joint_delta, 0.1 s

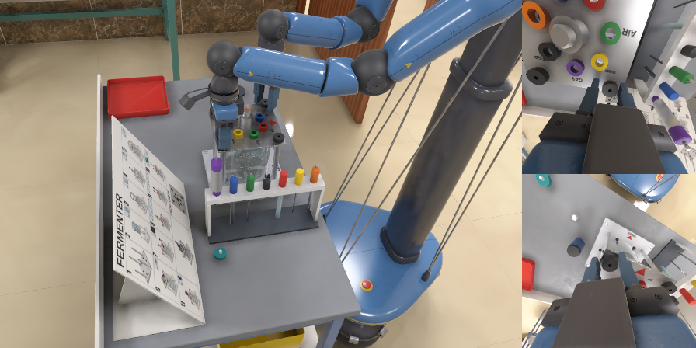R joints -20 11 99 0 -110 163, 472 -74 197, 0 0 -100, -60 80 0, 36. L joints -17 35 62 0 -97 -163, 614 55 199, 0 0 -100, 0 100 0, 36. Torso joints 834. Base. Camera 778 896 959, -21 -66 -72, -97 24 7

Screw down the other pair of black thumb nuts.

R501500499500501305500 L496500500500500699500 B500500500
